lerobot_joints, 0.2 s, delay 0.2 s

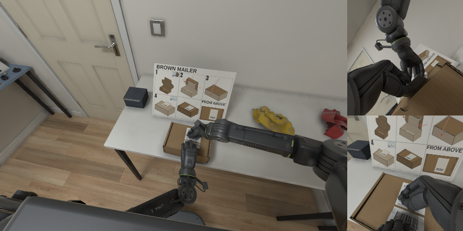R joints 60 38 -95 104 40 -44 106, 469 -17 93, -21 60 -77, 93 -12 -34, 0, tips 11 40 101, 20 41 104, 3 41 106, -10 43 99, -22 43 91. L joints -4 7 -58 93 -98 -59 93, 419 -29 98, 84 6 -54, -54 8 -84, 3, tips 13 -28 105, 17 -42 105, 3 -45 105, -11 -44 103, -23 -43 92. Torso joints 819. Base. Head 8 52. Camera 127 10 682, 61 9 -79, 14 -99 0
{"right_j1.pos": 60.3, "right_j2.pos": 37.7, "right_j3.pos": -94.6, "right_j4.pos": 103.6, "right_j5.pos": 40.5, "right_j6.pos": -44.0, "right_j7.pos": 106.3, "right_grip.pos": 0, "right_thumb_x.pos": 11.2, "right_thumb_y.pos": 39.9, "right_thumb_z.pos": 101.0, "right_index_x.pos": 20.3, "right_index_y.pos": 40.7, "right_index_z.pos": 104.4, "right_middle_x.pos": 2.7, "right_middle_y.pos": 41.1, "right_middle_z.pos": 105.5, "right_ring_x.pos": -9.7, "right_ring_y.pos": 43.2, "right_ring_z.pos": 98.8, "right_little_x.pos": -22.5, "right_little_y.pos": 42.7, "right_little_z.pos": 91.5, "left_j1.pos": -3.7, "left_j2.pos": 7.3, "left_j3.pos": -58.1, "left_j4.pos": 92.5, "left_j5.pos": -97.7, "left_j6.pos": -59.2, "left_j7.pos": 93.2, "left_grip.pos": 3, "left_thumb_x.pos": 13.3, "left_thumb_y.pos": -28.4, "left_thumb_z.pos": 105.1, "left_index_x.pos": 17.4, "left_index_y.pos": -42.2, "left_index_z.pos": 105.5, "left_middle_x.pos": 3.1, "left_middle_y.pos": -45.2, "left_middle_z.pos": 104.9, "left_ring_x.pos": -10.6, "left_ring_y.pos": -43.6, "left_ring_z.pos": 102.5, "left_little_x.pos": -22.9, "left_little_y.pos": -43.4, "left_little_z.pos": 92.0, "t1.pos": 819.3, "forward.pos": 0.0, "left.pos": 0.0, "turn_left.pos": 0.0, "pan.pos": 8.1, "tilt.pos": 52.0}

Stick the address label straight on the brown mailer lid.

{"right_j1.pos": 60.1, "right_j2.pos": 37.6, "right_j3.pos": -94.6, "right_j4.pos": 103.2, "right_j5.pos": 40.4, "right_j6.pos": -43.5, "right_j7.pos": 106.3, "right_grip.pos": 0, "right_thumb_x.pos": 7.2, "right_thumb_y.pos": 37.9, "right_thumb_z.pos": 101.3, "right_index_x.pos": 20.5, "right_index_y.pos": 39.6, "right_index_z.pos": 103.9, "right_middle_x.pos": 3.0, "right_middle_y.pos": 41.2, "right_middle_z.pos": 104.9, "right_ring_x.pos": -10.8, "right_ring_y.pos": 49.3, "right_ring_z.pos": 101.9, "right_little_x.pos": -22.9, "right_little_y.pos": 43.0, "right_little_z.pos": 91.5, "left_j1.pos": -6.1, "left_j2.pos": 8.5, "left_j3.pos": -59.0, "left_j4.pos": 95.7, "left_j5.pos": -98.6, "left_j6.pos": -60.3, "left_j7.pos": 92.1, "left_grip.pos": 25, "left_thumb_x.pos": 12.7, "left_thumb_y.pos": -20.5, "left_thumb_z.pos": 103.9, "left_index_x.pos": 17.4, "left_index_y.pos": -54.5, "left_index_z.pos": 106.4, "left_middle_x.pos": 3.1, "left_middle_y.pos": -52.6, "left_middle_z.pos": 105.1, "left_ring_x.pos": -10.7, "left_ring_y.pos": -53.9, "left_ring_z.pos": 102.2, "left_little_x.pos": -22.9, "left_little_y.pos": -54.8, "left_little_z.pos": 92.0, "t1.pos": 819.2, "forward.pos": -0.1, "left.pos": 0.0, "turn_left.pos": 0.0, "pan.pos": 8.1, "tilt.pos": 52.0}
